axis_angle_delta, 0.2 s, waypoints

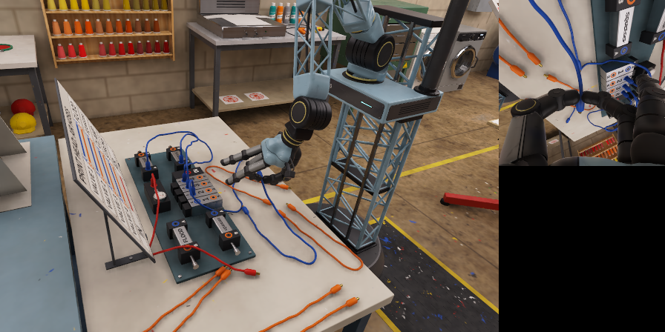R 650 212 135, 23 -34 -91, 90 -28 33, 2, tips 0 -15 158, 30 102 174, 0 9 160, -30 120 161. Base. Camera 1157 931 746, -46 -71 -54, -87 49 8

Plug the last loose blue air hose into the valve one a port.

position: 1.9 -0.8 2.5; rotation: 0.03 -0.58 -0.82 20.8; gripper: 0.0; thumb: 0.0 0.6 -0.3; index: 0.0 0.1 -0.1; middle: 0.0 -0.8 -0.4; ring: 0.0 0.2 -0.1
base: 0.0 0.0 0.0
